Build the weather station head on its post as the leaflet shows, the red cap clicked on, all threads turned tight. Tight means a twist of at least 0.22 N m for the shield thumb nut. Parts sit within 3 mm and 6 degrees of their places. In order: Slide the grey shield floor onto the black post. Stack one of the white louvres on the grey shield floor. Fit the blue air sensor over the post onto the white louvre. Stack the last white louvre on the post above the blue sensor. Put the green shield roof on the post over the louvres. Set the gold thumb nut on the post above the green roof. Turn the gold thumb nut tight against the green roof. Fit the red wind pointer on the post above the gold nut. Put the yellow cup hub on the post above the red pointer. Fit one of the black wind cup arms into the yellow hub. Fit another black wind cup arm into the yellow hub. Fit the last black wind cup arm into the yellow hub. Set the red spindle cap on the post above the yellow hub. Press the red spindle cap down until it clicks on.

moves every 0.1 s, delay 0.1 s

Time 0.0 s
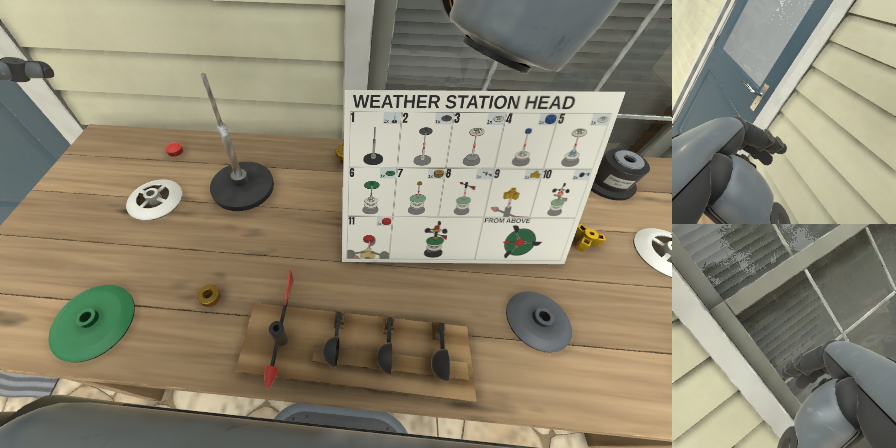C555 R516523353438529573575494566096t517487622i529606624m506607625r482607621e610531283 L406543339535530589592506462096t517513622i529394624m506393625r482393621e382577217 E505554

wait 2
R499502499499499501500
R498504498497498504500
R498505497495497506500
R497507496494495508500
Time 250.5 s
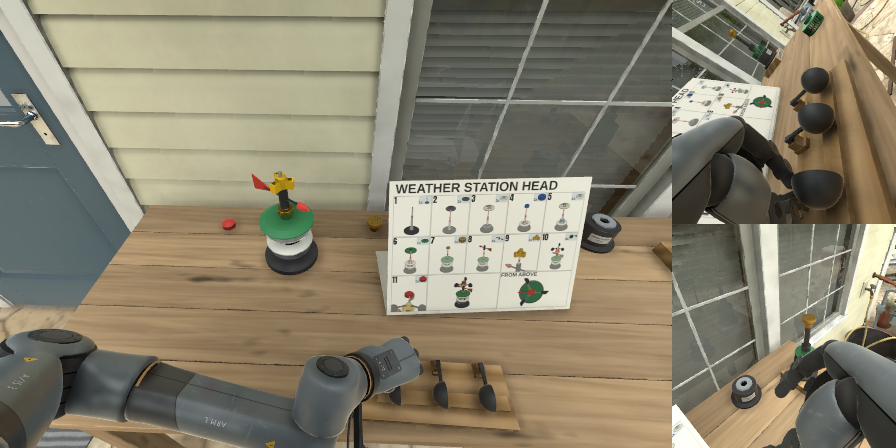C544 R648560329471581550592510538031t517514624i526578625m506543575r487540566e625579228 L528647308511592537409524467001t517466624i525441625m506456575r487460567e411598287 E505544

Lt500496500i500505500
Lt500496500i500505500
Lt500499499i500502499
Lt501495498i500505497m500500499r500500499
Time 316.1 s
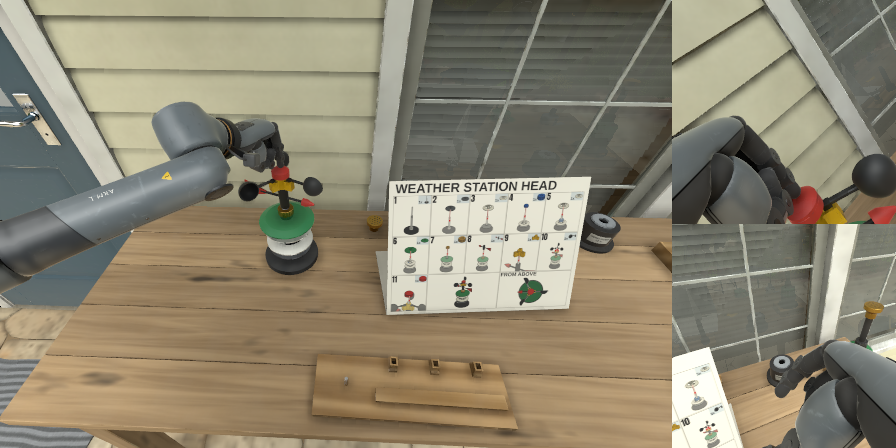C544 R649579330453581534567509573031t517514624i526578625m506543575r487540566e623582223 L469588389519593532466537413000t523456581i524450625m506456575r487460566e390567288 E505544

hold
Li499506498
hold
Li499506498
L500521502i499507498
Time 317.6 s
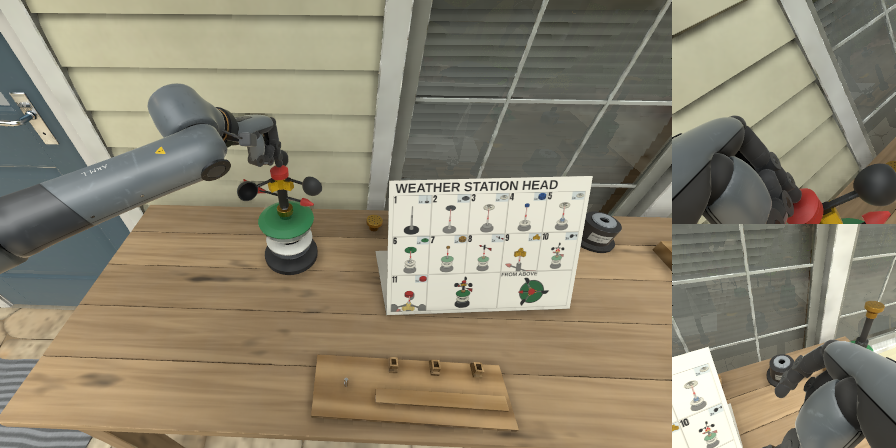C544 R648579329453581534567509573031t517514624i526578625m506543575r487540566e623582221 L470588389525595518470525408000t523457581i523454623m506456575r487460566e391562289 E505544

L499496501484498491500i500499500
L500496502484497491500
L500498502485497492500i500498501
L500498501486498492500
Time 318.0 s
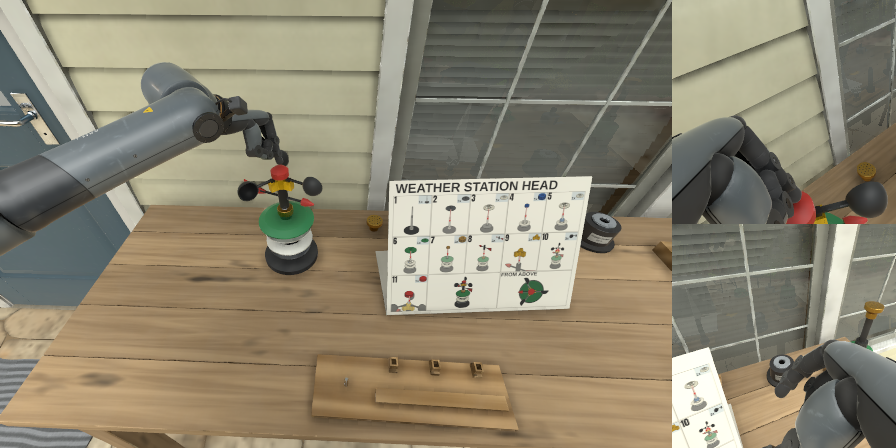C544 R649579329453581534567509573031t517514624i526578625m506543575r487540566e623582222 L470586388538593496475506403000t523457581i523454623m506456575r487460566e394560293 E505544

L500498500491499495500
hold
L499500500i500501500
hold
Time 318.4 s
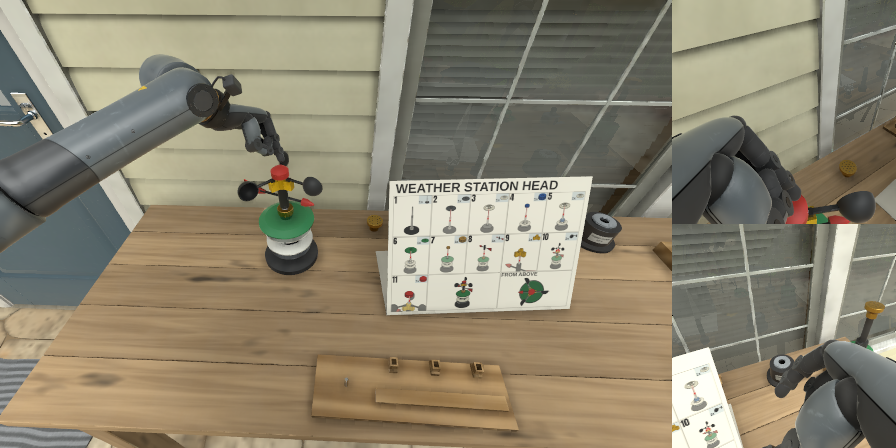C544 R649579329453581534567509573031t517514624i526578625m506543575r487540566e623582222 L470585388545588485477495403000t523456581i524452624m506456575r487460566e396560295 E505544

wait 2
Lt500500502i500497501
Lt499501514i501483504
Lt497517536i504463505
Lt494545540i504455501
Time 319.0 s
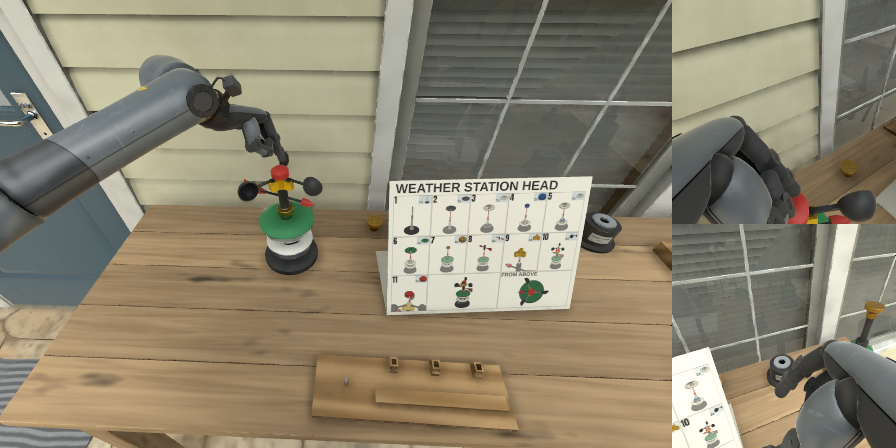C544 R649579329453581534567509573031t517514624i526578625m506543575r487540566e623582222 L470585388544588485477495403000t523456588i524444626m506456575r487460566e396560295 E505544

Lt495555527i504458496
Lt497540509
Lt499521498
hold
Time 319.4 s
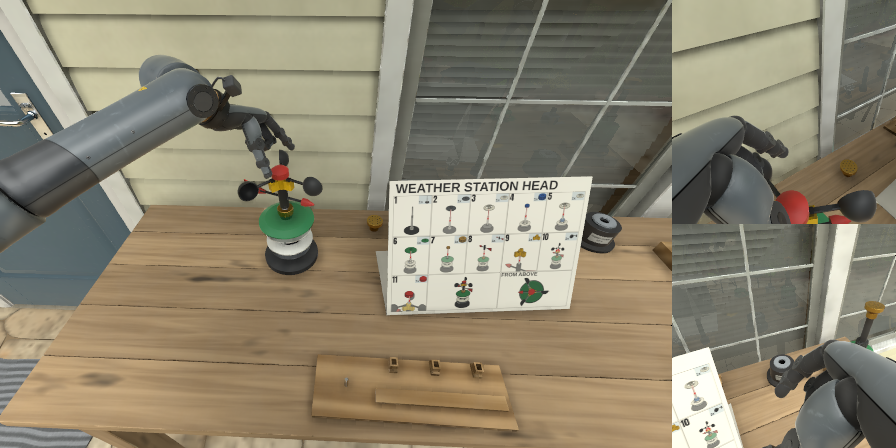C544 R649579329453581534567509573031t517514624i526578625m506543575r487540566e623582222 L470585388544588485477495403062t517506624i529399625m506456575r487460566e396560295 E505544

hold
hold
Lt500494501i500505501
Lt500489501i499511501
Lt500488501i499511501
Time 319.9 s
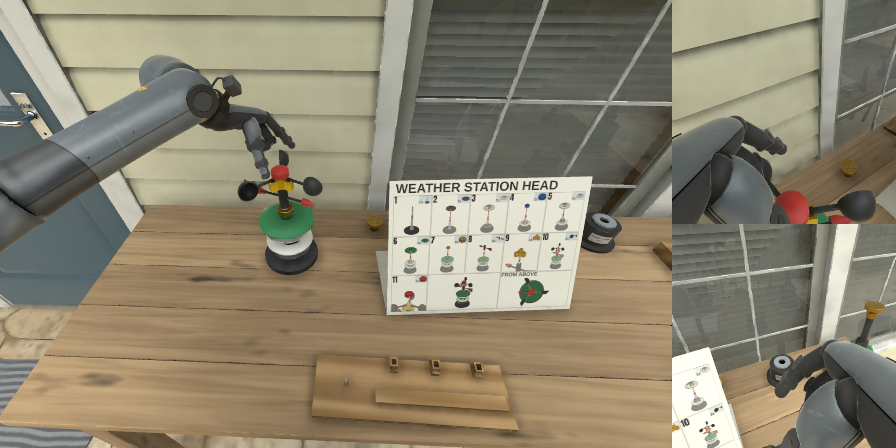C544 R649579329453581534567509573031t517514624i526578625m506543575r487540566e623582222 L470585388544588485477495403069t517512622i529396624m506456575r487460566e396560295 E505544

Lt500488498i499512497
Lt500488492i499512491
Lt500487486i499512486
Lt500491495i500504499m500500499
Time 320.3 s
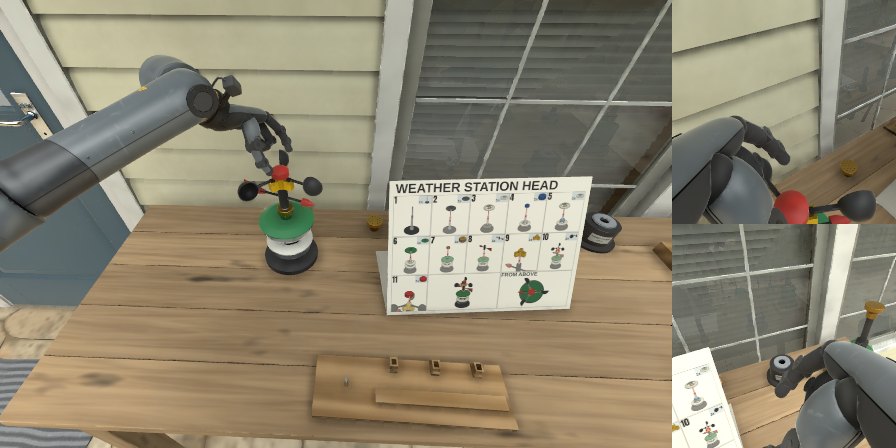C544 R649579329453581534567509573031t517514624i526578625m506543575r487540566e623582222 L470585388544588485477495403044t517495621i527413622m506456575r487460566e396560295 E505544

Lt500495499i500504500m500500497r500500498
Lt500499497i500502496m500501500r500500501
Lt500499498i500503496r500500501
Lt500496498i500503498m500500498r500500498
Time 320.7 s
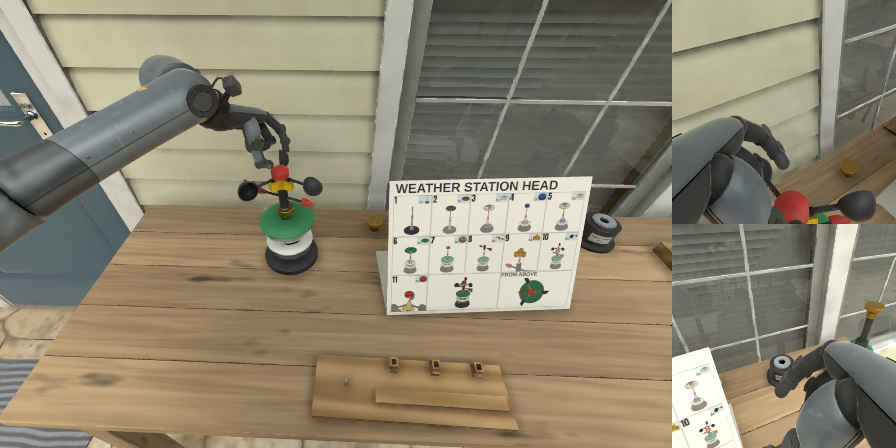C544 R649579329453581534567509573031t517514624i526578625m506543575r487540566e623582222 L470585388544588485477495403031t517486614i527421616m506456573r487460566e396560295 E505544

Lt500501498i500499499m500499500r500500501
Lt500499500i500501499r500500499
Lt500503497i500498497m500500502r500500501
Lt500500499i500500499
Lt500496499i500504499m500500498r500500498
Lt500501499i500500499m500500501r500500501
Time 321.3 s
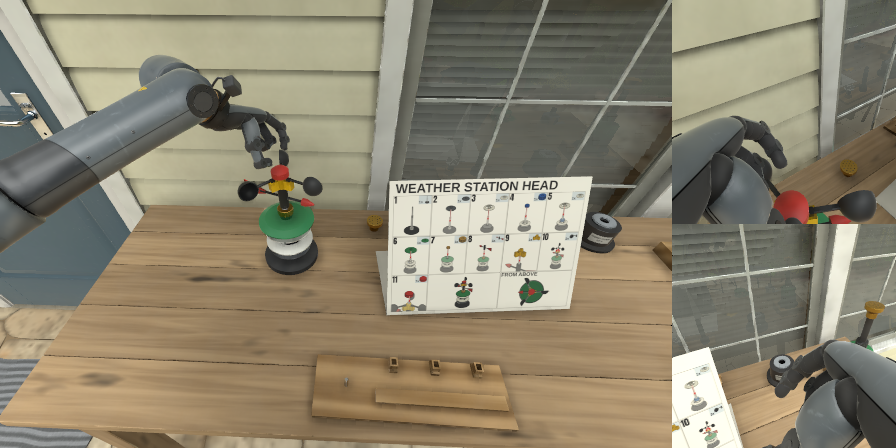C544 R649579329453581534567509573031t517514624i526578625m506543575r487540566e623582222 L470585388544588485477495403031t517486610i527421611m506456575r487460566e396560295 E505544

Lm500500501r500500501
Lt500503499i500497499m500500501
hold
hold
L500506500t500499500i500501500
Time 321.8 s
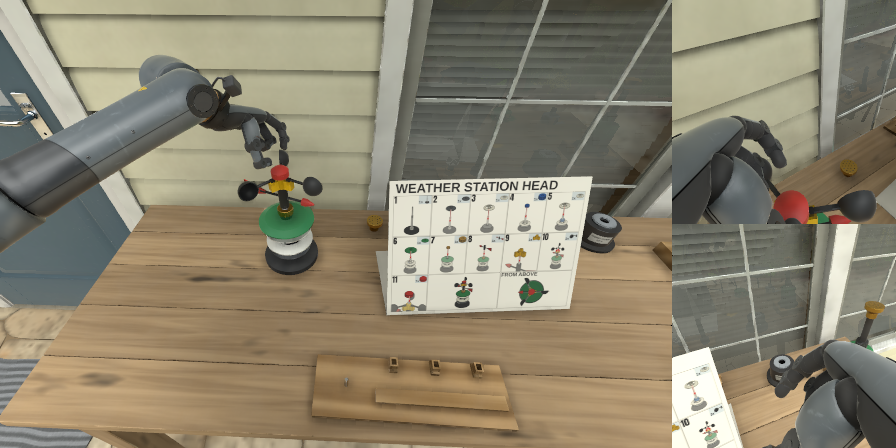C544 R649579329453581534567509573031t517514624i526578625m506543575r487540566e623582222 L470585388544588485477495403032t517486609i527421610m506456575r487460567e396560295 E505544

L500512500t500496499i500504499m500500499r500500499
L500515500t500499500i500501500m500501500r500500499
L500514500t500496499i500503499m500500499
L500514500500501499500t500494499i499505498m500500497r500500497
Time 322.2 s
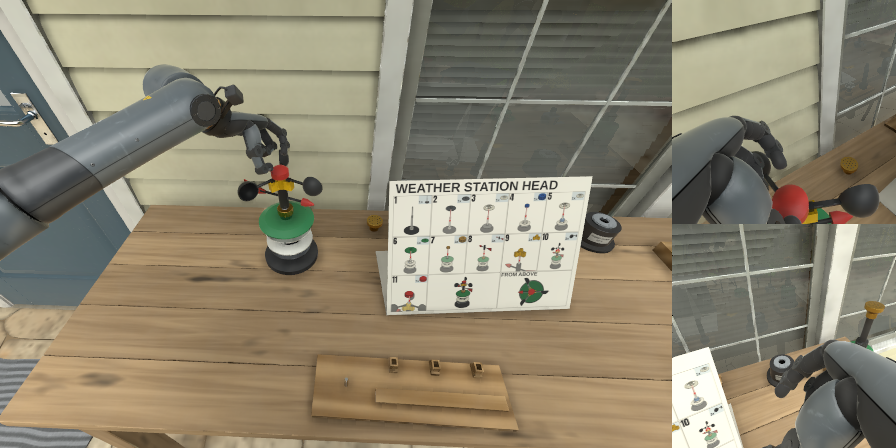C544 R649579329453581534567509573031t517514624i526578625m506543575r487540566e623582222 L470589388544588485477495403028t517484609i527423610m506456574r487460566e396561295 E505544

L500513499t500493499i499507498m500500497
L500510500t500502500i500498500m500500501r500500501
L500507500t500505500m500500503r500500503
L500504500i501494501
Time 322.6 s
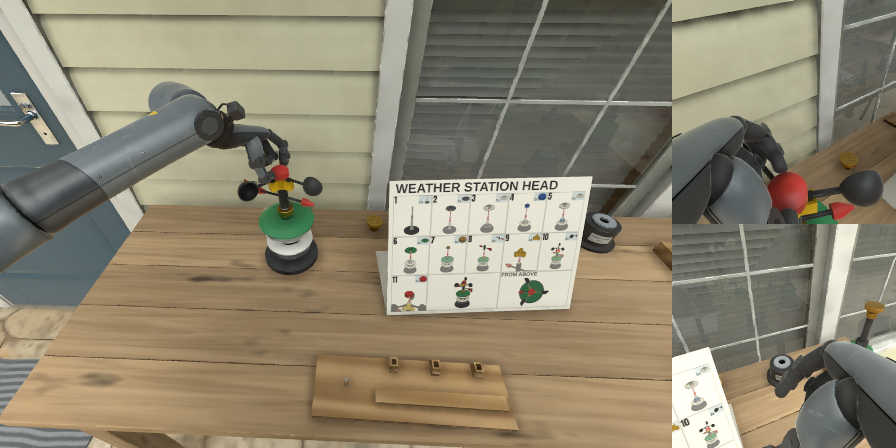C544 R649579329453581534567509573031t517514624i526578625m506543575r487540566e623582222 L470595388545588485476495403021t517479608i526428608m506456572r487460564e396564294 E505544

Li500498500
hold
hold
Lt500495500i500505500
hold
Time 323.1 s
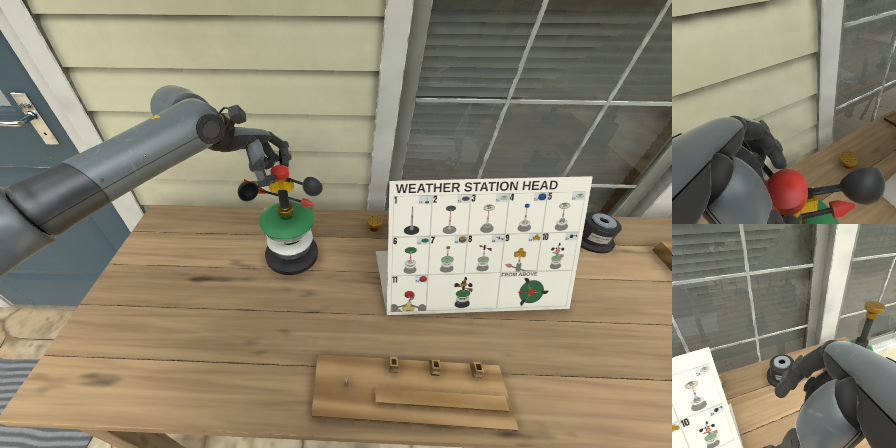C544 R649579329453581534567509573031t517514624i526578625m506543575r487540566e623582222 L470596388545588485476495403028t517484608i527423609m506456575r487460567e396564294 E505544

Li500505500
Lt500497500i500505500
Li500501500
Lt500499500
Lt500501499i500502499m500500499r500500499
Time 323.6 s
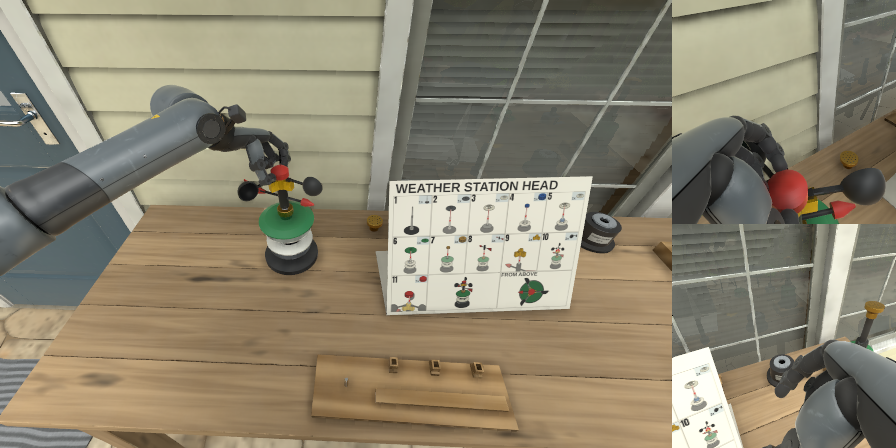C544 R649579329453581534567509573031t517514624i526578625m506543575r487540566e623582222 L470596388545588485476495403021t517479608i526429609m506456575r487460567e396564294 E505544

Lt500498499i499505498m500500497r500500497
Lt500496499i499507498
Lm500500497r500500497
Lt501495499i500507498m500500497r500500497
Lm500500497r500500497
Lt501495499m500500497r500500497
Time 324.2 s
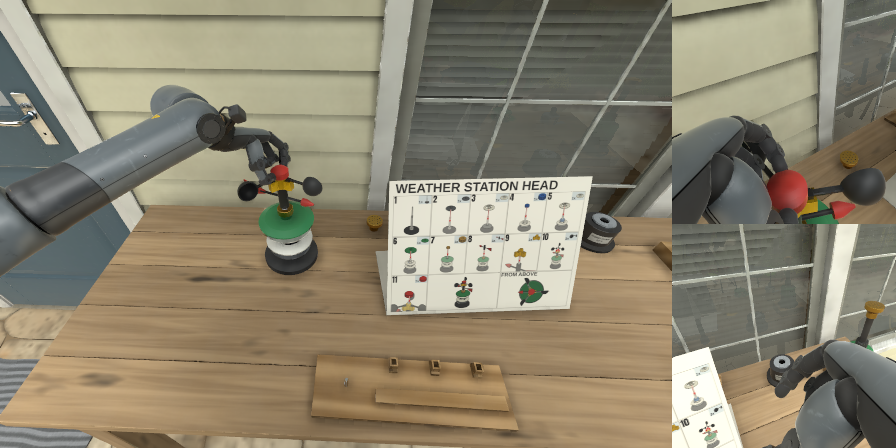C544 R649579329453581534567509573031t517514624i526578625m506543575r487540566e623582221 L470596388545588484476495403019t517479607i526430609m506456571r487460563e396564294 E505544

Lm500500497r500500497
Lm500500497
L500499499m500500497r500499497
L499497499500499500500
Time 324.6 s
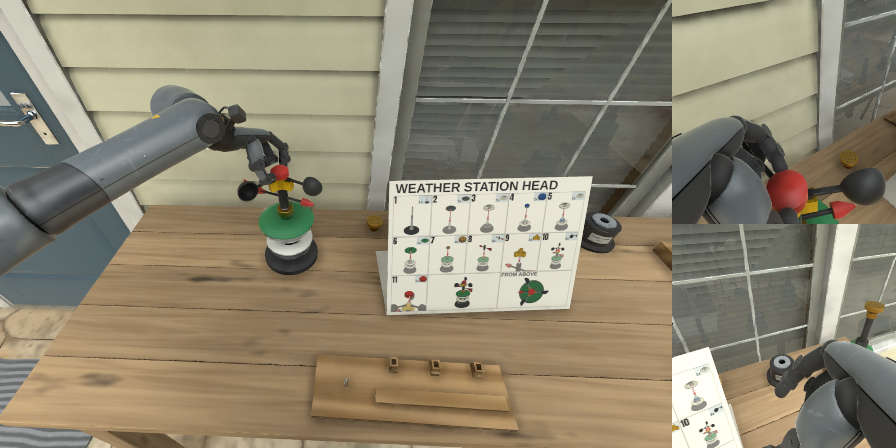C544 R649579329453581534567509573031t517514624i526578625m506543575r487540566e623582221 L470596388545588484476495403019t517478607i526430609m506456567r487460559e396564294 E505544

L499496499m500500497
Lm500499498r500499499
L500497499500500500500
hold
hold
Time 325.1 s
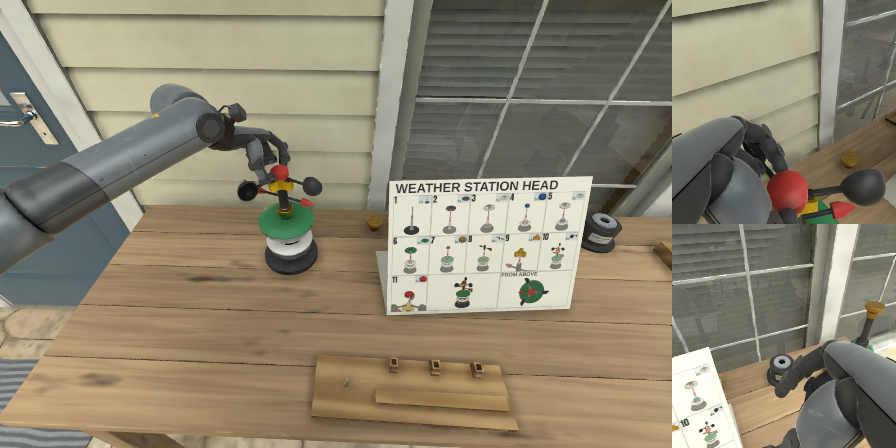C544 R648579329453581534567509573031t517514624i526578625m506543575r487540566e623582221 L470596388545588484477494403019t517478608i526430609m506455564r487458557e396564294 E505544

Lt501498499i500504499
Lt501500500i500500501
Lt500501500i500499500
Lt500502500i500498499
Lt500503500i500498499
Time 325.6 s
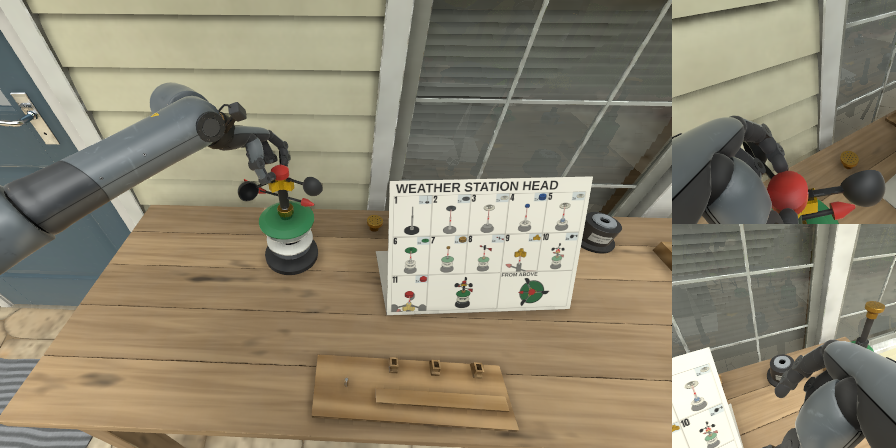C544 R649579329453581534567509573031t517514624i526578625m506543575r487540566e623582222 L470595388545588484477495403021t517479608i526428610m506455564r487458557e396564294 E505544

Lt500503500i500497500
Lt500505500i500494500m500501504r500501504
Lm500500506r500501505
Lm500500506r500500506
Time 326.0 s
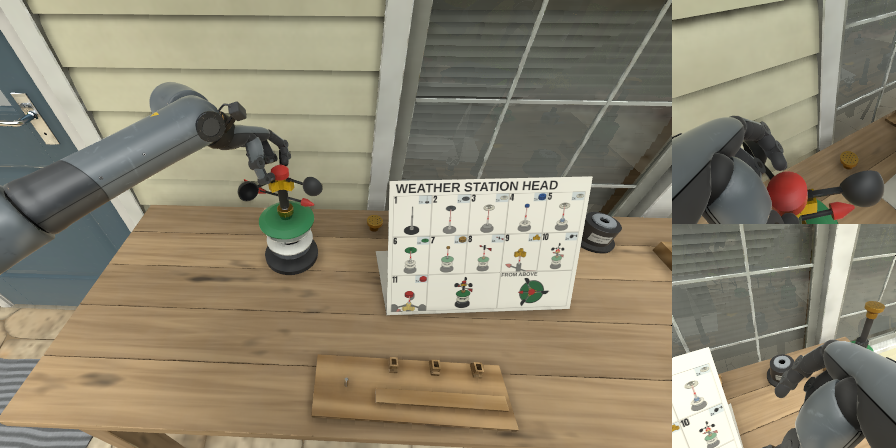C544 R649579329453581534567509573031t517514624i526578625m506543575r487540566e623582222 L470595388545588484477495403026t517482608i527425610m506455564r487458557e396564295 E505544

Lm500500506r500501506
Lm500501505r500501505
Lm500501504
Li500501500
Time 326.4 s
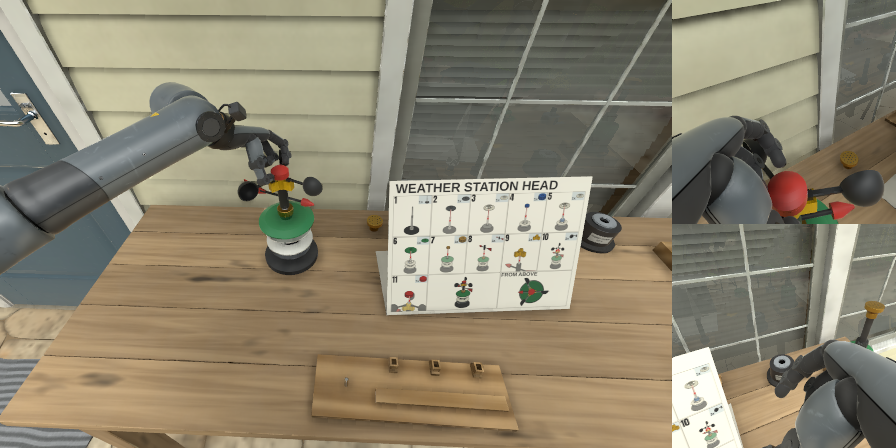C544 R649579329453581534567509573031t517514624i526578625m506543575r487540566e623582222 L470595388545588484477494403030t517485608i527421609m506456573r487460566e396564295 E505544

L500499500
L500491500m500500501
L500479500
L498472499
L496471497
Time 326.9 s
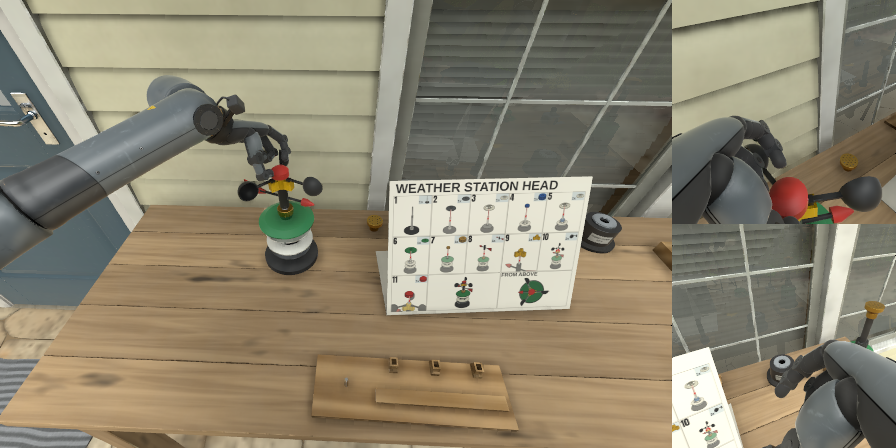C544 R649579329453581534567509573031t517514624i526578625m506543575r487540566e623582222 L470591388545588484477494403029t517485608i527422609m506457575r487460566e396562295 E505544

L491475495
L484481491e490488492
L476487487500501500500e484489484
L468489483e480488478
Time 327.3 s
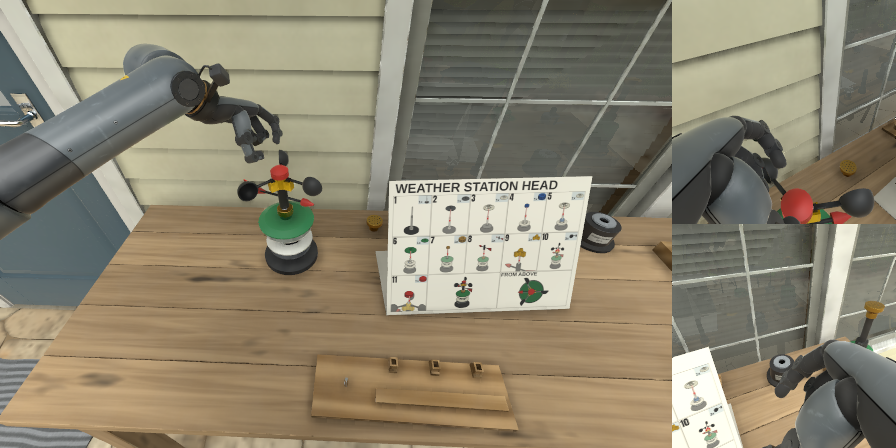C544 R648579329453581534567509573031t517514624i526578625m506543575r487540566e623582222 L467581387545588485477495403029t517485608i527422609m506457575r487460566e394558293 E505544

L463488480e479488474
L460486478
L458488478
L458491479
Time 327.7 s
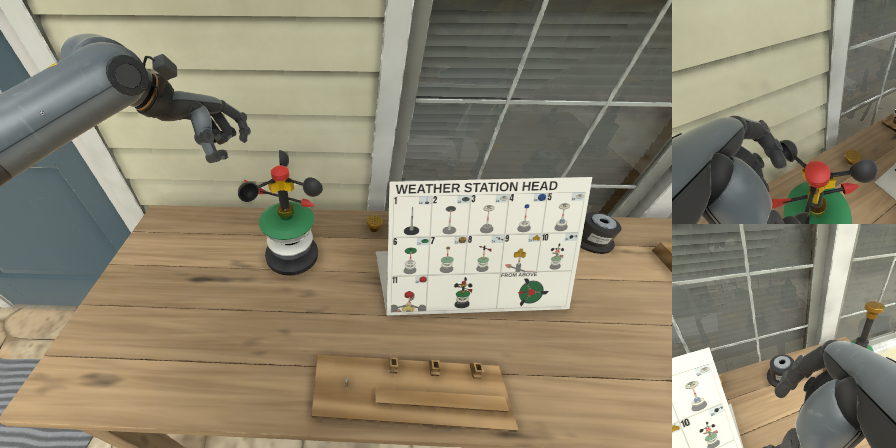C544 R649580329453581534567509573031t517514624i526578625m506543575r487540566e623582221 L453576379545588485477495403029t517485608i527422609m506457575r487460566e385553282 E505544

L463493481
L469494485
L479496490499499500500
L491498496
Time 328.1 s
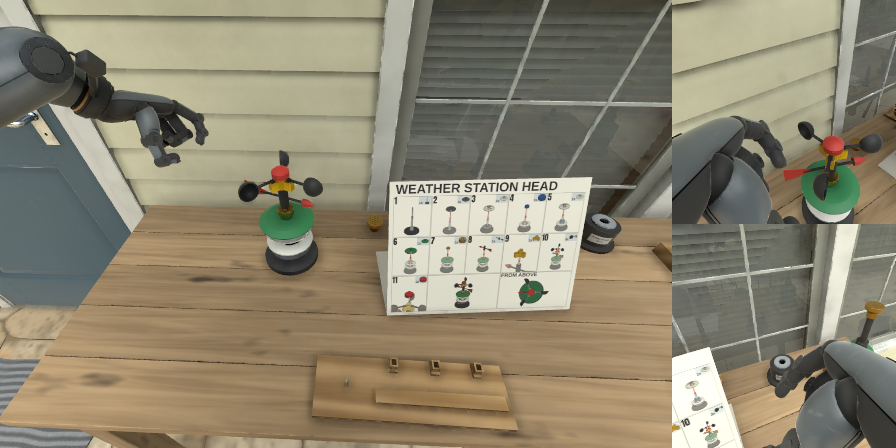C544 R649580329453581534567509573031t517514624i526578625m506543575r487540566e623582222 L435572370545588485476495403029t517485608i527422609m506457575r487460566e379546270 E505544

hold
hold
hold
hold
